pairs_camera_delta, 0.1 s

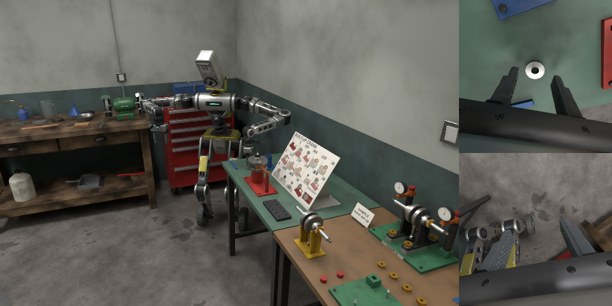R -465 -80 2075, 2 92 38, -97 -7 22, 70. L 121 65 1931, 2 92 38, -21 38 -90, 49. Base. Camera 850, -2 -92 -39

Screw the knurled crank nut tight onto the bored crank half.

R: position x=+0 y=+0 z=+0 | L: position x=+1 y=+5 z=+2 | base forward=+0 left=+0 turn_left=+0.0
